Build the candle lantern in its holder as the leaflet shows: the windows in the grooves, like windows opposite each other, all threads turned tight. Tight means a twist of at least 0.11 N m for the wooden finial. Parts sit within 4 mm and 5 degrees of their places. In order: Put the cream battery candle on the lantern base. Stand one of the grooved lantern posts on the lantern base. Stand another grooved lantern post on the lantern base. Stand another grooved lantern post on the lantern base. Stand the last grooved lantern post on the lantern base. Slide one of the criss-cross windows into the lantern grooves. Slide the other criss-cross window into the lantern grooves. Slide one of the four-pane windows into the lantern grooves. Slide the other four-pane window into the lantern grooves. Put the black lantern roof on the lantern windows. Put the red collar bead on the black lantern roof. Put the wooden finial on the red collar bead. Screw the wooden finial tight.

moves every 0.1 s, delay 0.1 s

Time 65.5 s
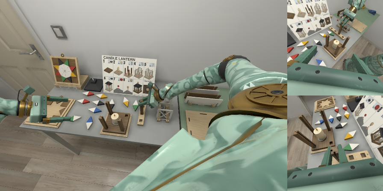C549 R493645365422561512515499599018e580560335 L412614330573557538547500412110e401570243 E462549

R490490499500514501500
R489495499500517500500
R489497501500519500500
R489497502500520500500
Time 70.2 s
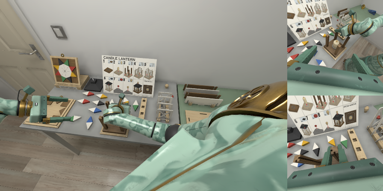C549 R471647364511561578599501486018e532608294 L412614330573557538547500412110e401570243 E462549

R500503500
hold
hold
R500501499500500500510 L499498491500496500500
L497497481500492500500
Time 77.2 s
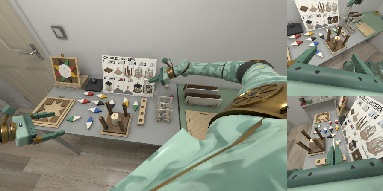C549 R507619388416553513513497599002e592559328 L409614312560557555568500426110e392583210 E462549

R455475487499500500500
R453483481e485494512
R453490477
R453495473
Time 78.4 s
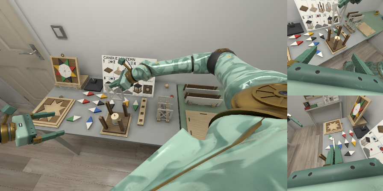C549 R455607364416553511513499599002e569558341 L409614312560557555568500426110e392583210 E462549

R498502498
hold
hold
hold
hold
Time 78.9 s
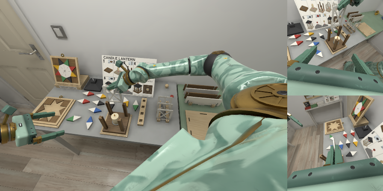C549 R453609362416553511513500599002e567559341 L409614312560557555568500426110e392583210 E462549

R500500500
R500502499500501501500
R500503499
R500503499500501501500
R500503500
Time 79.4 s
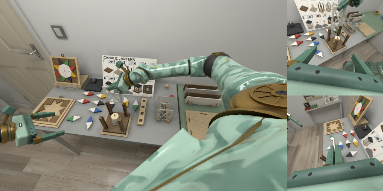C549 R453610362416552512514500599002e567560340 L409614312560557555568500426110e392583210 E462549

R500503500
R500502500
R501502499
R501502499
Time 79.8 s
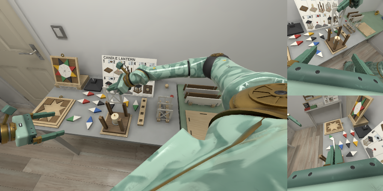C549 R453611362416552512514500599002e567561340 L409614312560557555568500426110e392583210 E462549

R500502500
R500503500
R500504499
R500504499
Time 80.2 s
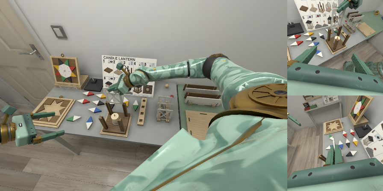C549 R453612362416552512514500599002e567562340 L409614312560557555568500426110e392583210 E462549

hold
hold
hold
R501509499
R501519499
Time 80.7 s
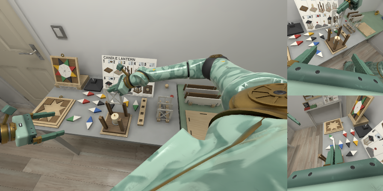C549 R453613362416552512514500599002e566562340 L409614312560557555568500426110e392583210 E462549

R500527500
R500532500
R500536499e485504501
R501537500
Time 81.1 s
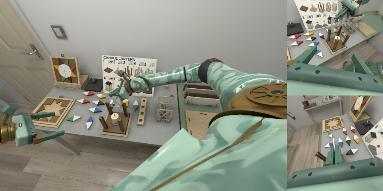C549 R453624362415552512514500599002e563567339 L409614312560557555568500426110e392583210 E462549

R501533501500500499500e472489509
R501530501e473491507
R501523502e481499502
R501519500e488506498
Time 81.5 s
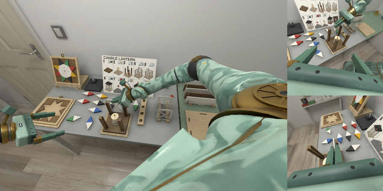C549 R452639362416552512514500599002e553564341 L409614312560557555568500426110e392583210 E462549

R501513499e492505498
R501508500e495504499
R501504500e498502499
Re499501500
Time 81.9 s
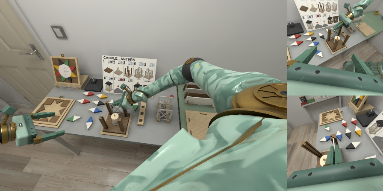C549 R452645362416553512514500599002e549566341 L409614312560557555568500426110e392583210 E462549

hold
R500500499
hold
hold
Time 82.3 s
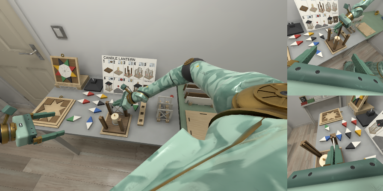C549 R453645362416553512514500599002e549566341 L409614312560557555568500426110e392583210 E462549

R500500500500499500526
hold
R500499500
hold
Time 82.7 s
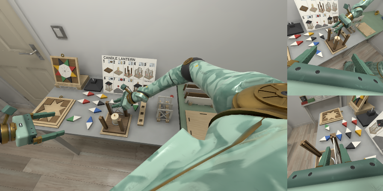C549 R453645362416553511513500599028e548566341 L409614312560557555568500426110e392583210 E462549

hold
hold
R500497500
R502486499
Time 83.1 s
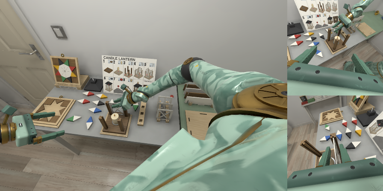C549 R453645362416553511513500599028e548566341 L409614312560557555568500426110e392583210 E462549

R506476499500500498500
R523477496498499493500
R540484493497498488500
R551492492497498486500
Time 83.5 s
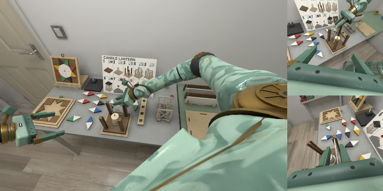C549 R459637362420559510513501599028e556561342 L409614312560557555568500426110e392583210 E462549

R555498491497498486500e539480496
R556501491498498488500
R557503491498498491500
R557503492499499495500
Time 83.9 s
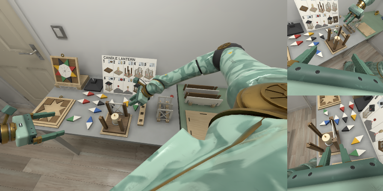C549 R482636359431572506511501599028e573552341 L409614312560557555568500426110e392583210 E462549

R556503492500500499500
R551503493500500502500
R546503494501500504500
R542502495502500506500
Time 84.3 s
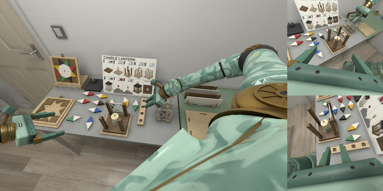C549 R505638356432573506511502599028e590550332 L409614312560557555568500426110e392583210 E462549

R539501496502501506500
R537500497503501506500
R536500497503500506500
R534501497503500506500
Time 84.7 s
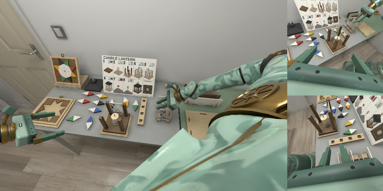C549 R522638354426567509512499599028e602549323 L409614312560557555568500426110e392583210 E462549

R526505499503500505500
R517510500503501504500
R508509499
R503504499
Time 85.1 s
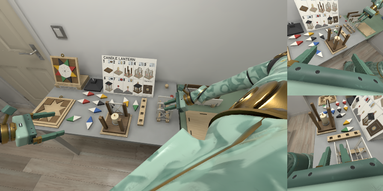C549 R532641354422561512512496599028e605547320 L409614312560557555568500426110e392583210 E462549

hold
hold
hold
R496510499
R492520498
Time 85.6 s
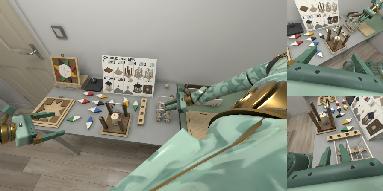C549 R532642354422561512512496599028e605548320 L409614312560557555568500426110e392583210 E462549

R493524499501500500500
R498520500
R500512500
hold
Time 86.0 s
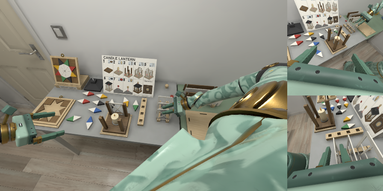C549 R530651353422561512512495599028e603557319 L409614311560557555568500426110e392583210 E462549

hold
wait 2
R500499500500500500472
hold
hold
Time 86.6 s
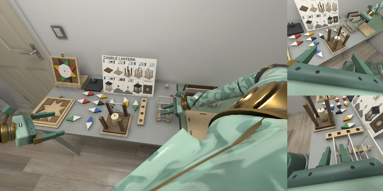C549 R530651354422561513512495599016e603558319 L409614312560557555568500426110e392583210 E462549

hold
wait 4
R500498499
R499487499
R495475498
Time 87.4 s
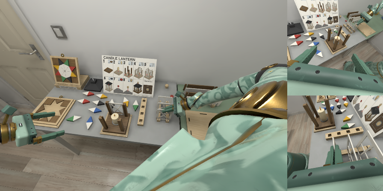C549 R530651354422561513513495599002e603558319 L409614312560557555568500426110e392583210 E462549

R481469495
R466468492499501501500
R457467491
R455467490500500502500
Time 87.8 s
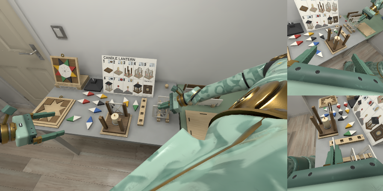C549 R520638351422561513514496599002e604550320 L409614312560557555568500426110e392583210 E462549

R455466490500500504500
R455466490500500505500
R455466491500500506500
R454466491500500506500
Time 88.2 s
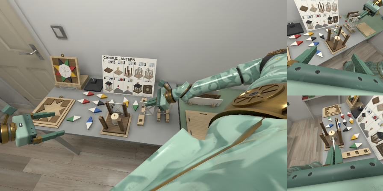C549 R500624347419557513514496599002e601549324 L409614312560557555568500426110e392583210 E462549

R453467490500500505500
R452469490500500505500e479509515
R450475489e472514517
R449482488499500500500e465516519
